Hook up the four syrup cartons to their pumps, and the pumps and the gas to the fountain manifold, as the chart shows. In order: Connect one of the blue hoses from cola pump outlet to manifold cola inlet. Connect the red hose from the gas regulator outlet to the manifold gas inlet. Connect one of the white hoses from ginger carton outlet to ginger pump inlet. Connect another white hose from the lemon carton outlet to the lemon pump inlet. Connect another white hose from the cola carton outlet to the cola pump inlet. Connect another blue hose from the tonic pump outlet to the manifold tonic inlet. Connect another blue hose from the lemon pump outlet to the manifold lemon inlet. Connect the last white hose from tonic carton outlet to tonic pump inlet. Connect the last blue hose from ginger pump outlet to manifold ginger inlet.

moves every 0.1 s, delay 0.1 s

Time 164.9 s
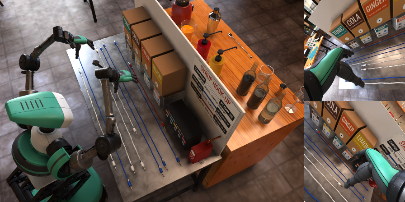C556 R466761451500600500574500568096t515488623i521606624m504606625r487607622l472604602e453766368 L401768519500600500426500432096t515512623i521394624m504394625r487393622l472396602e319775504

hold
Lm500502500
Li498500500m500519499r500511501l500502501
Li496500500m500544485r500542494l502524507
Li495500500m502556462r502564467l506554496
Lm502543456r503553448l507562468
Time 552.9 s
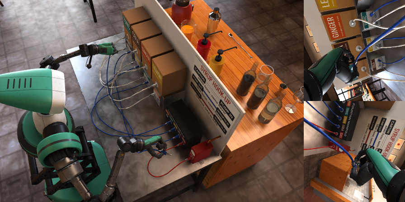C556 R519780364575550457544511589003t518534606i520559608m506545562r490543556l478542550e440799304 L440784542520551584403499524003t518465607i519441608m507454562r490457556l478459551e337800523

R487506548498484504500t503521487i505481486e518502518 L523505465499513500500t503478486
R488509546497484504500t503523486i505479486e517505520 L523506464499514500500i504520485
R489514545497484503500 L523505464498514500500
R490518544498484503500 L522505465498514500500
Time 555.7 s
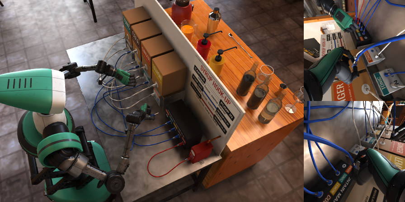C556 R506813434577562515461528588003t517534606i520558608m506545563r490544555l478542550e456811336 L477793486568555548442500582003t518465607i520441608m507454562r490456555l478458551e371809518

R510536512500502502500t502512494i500488493r500500501
R510536512500502501500t503515492i501486491
R511532511500502500500t503517491i502485490
R511525510500502500500t503519488i504483488
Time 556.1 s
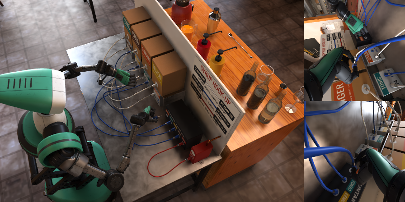C556 R511829439576564511464527589003t518534607i518558608m506545563r490544556l478542550e454815340 L478793486568555548442500582003t518465607i520441608m507454562r490456555l478458551e371809518

R512516508t503521487i504481487
R512510506t503523485i504479485
R507504504500500500500t503521486i504481486
Rt502517490i503484490m500500499r499500499
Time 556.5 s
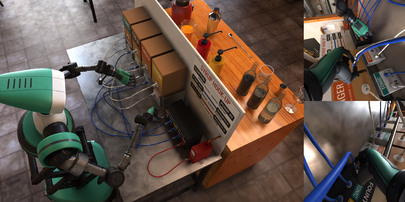C556 R516836442576564510465527590003t518534607i518558608m506545563r490544556l478542550e454817344 L478793486568555548442500582003t518465607i520441608m507454562r490456555l478458551e371809518

Rt501513493i502488493r499500498
Rt501511494i502490494r500500499
hold
Rm500500501 Lt502489494r500501500
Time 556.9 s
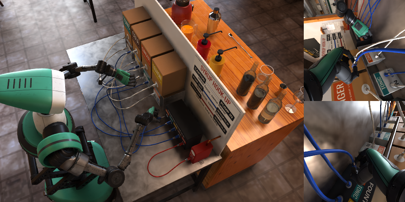C556 R516836442576564510465527590003t519534607i518558608m506545562r490543555l478542550e454816345 L477793486568555548442500582003t518465607i520441608m507454562r490456555l478458551e371809518

hold
R499499500
hold
hold
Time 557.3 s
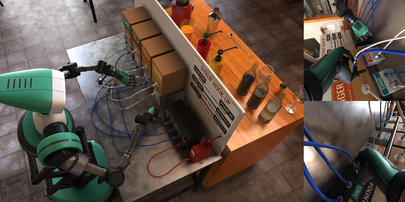C556 R516836443576564510465527590003t519534607i519558608m506545563r490543555l478542550e454817345 L477793486568555548442500582003t518465607i520441607m507454562r490457556l478458551e370809518

hold
hold
hold
hold
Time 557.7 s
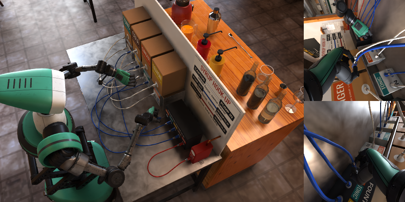C556 R516836442576564510465527590003t519534607i519558608m506545563r490543555l478542550e454817345 L478793486568555548442500582003t519465607i520441607m507454562r490457556l478458551e370809518

hold
hold
hold
R501500502
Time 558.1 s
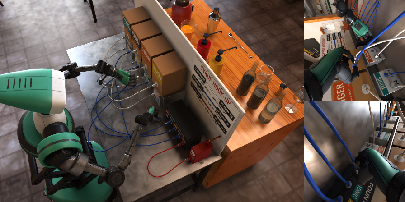C556 R516836442576564510465527590003t519534607i519558608m506545563r490543555l478542550e454817345 L477793486568555548442500582003t519465607i520441607m507454562r490457556l478458551e370809518

R502501504
R501501503
hold
hold
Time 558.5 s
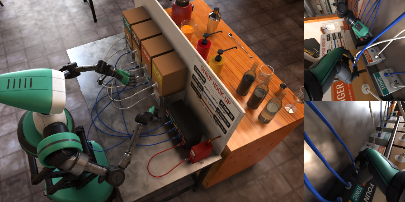C556 R516836444576564510465527590003t519534607i519558608m506545563r490543555l478542550e454817346 L477793486568555548442500582003t519465607i520441607m507454562r490457556l478458551e370809518

hold
R502500501
R505500503
R507500504
R507499503
R507499503
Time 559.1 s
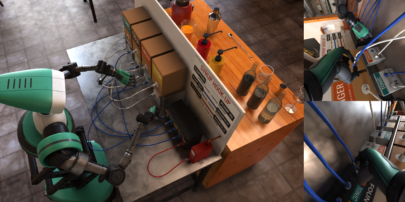C556 R518836445576564510465527590003t519534607i519558608m506545563r490543555l478542550e455816347 L477793486568555548442500582003t519465607i520441607m507454562r490457556l478458551e370809518

R507499503
R505500502
hold
Rt499514493i502488493r500500501
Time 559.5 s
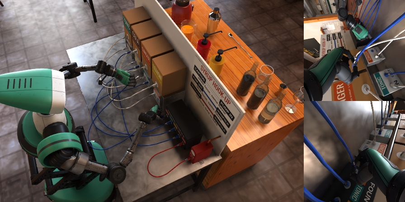C556 R521836445576564510465527590003t519534607i519558608m506545563r490543555l478542550e456815349 L477793486568555548442500582003t519465607i520441607m507454562r490457556l478458551e371809518

Rt500516491i503486491
R502500501500499500500t500519488i503483489
R505499501499497502500t501521487i504481488
R508498502498494503500t501523485i505480486
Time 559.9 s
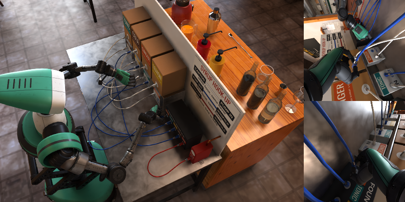C556 R521836446576564510465527590003t519534606i518558608m506545563r490543556l478542550e456815349 L477793486568555548442500582003t519465607i520441607m507454562r490457556l478458551e371809518

R511499503498492503500
R512499503499493503500
R511499503499496502500t500523486 L502501501
hold
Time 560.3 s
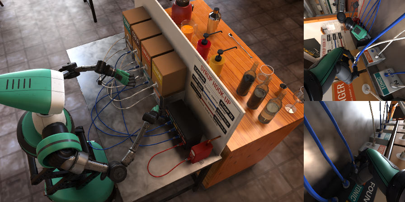C556 R522836446572568516455528585003t521534606i518558607m506545563r490543556l478542550e458813351 L477792485568555548442500582003t519465607i520441607m507454562r490457556l478458551e370809518

hold
hold
R503501502
Rt499518489i503484490
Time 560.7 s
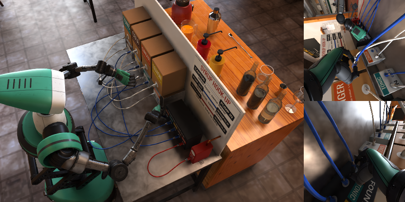C556 R524836446571568516454528584003t521534606i518558607m506545563r490543556l478542550e459812351 L477793485568555548442500582003t519465607i520441607m507454562r490457556l478458551e371809518

R501501501t499507497i501494497
R499501501t500499500i500501500
Rt500498500
R499501500t500498500i499503500
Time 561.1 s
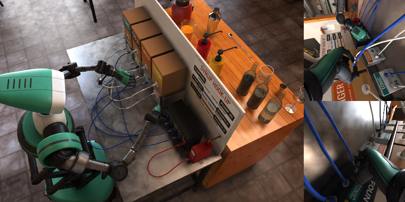C556 R524836446571568516454528584003t521533607i519558607m506545563r490543556l478542550e458812351 L477793486568555548442500582003t519465607i520441607m507454562r490457556l478458551e371809518

R498500500500500499500t500497500i499503500
R497500499499500497500t500495500i499507500m500499502r500499501l500499501
R495501498498500493500t498492500i499507500m500499505r500500503l501498503
R493501497497500490500t496494500i499506500m500500506r500499504l501498506
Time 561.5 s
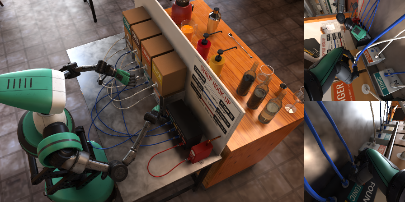C556 R523836446573567516454529584009t521529607i518562607m506545563r490543556l478542550e458812351 L478793486568555548442500582003t519465607i520441607m507454562r490457556l478458551e371809518

R491500497496500489500t497498500m500500506r500496505l500499504
R492500497496500488500t498501500m500500506r500498506l500499506
R492501497497500488500m500499505r500500503
R492501497497500490500r500501503l501499503
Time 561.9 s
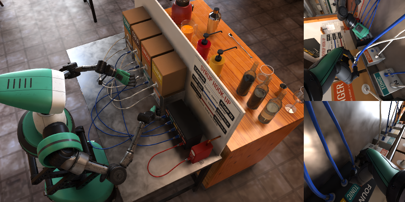C556 R520836445583555513460541582016t518525607i517568607m506544570r490540562l478540556e456814347 L477793486568555548442500582003t519465607i520441607m507454562r490457556l478458551e371809518

R495500498498500494500t500501500r500500502 Lt503489495
R498500499m500500501
hold
hold
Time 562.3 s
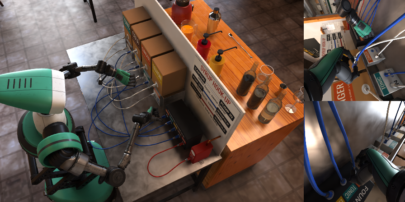C556 R518836444588547512464547581015t517526607i517568607m506544574r490541565l479539559e455815345 L477793486568555548442500582003t520466607i520441607m507454562r490457556l478458551e371809518

hold
hold
R501499499t500503500i500498501
Rt500505500i500495501
Ri501495500
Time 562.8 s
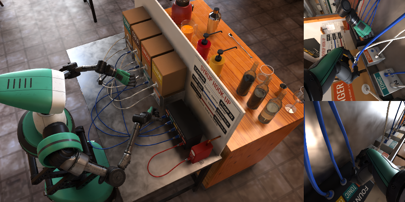C556 R518836444588547511464546581014t517526607i517568608m506544574r490541565l479539559e455815345 L478793486568555548442500582003t520465607i520441607m507454562r490457556l478458551e371809518

Ri501494500
Rt500502500i501494500
Ri500495500
Rt500502500i500494500 Lt500489494
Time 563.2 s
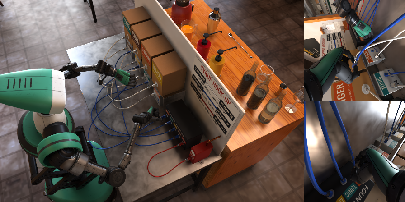C556 R518836443588547511464546581006t517531607i518561608m506544574r490541565l479539559e455815344 L478793486568555548442500582003t521465607i520441607m507454562r490457556l478458551e371809518

Rt500503500i501494500
Rt500504500i501494500
Rt500504499i501495499
Rt501503498i501495497
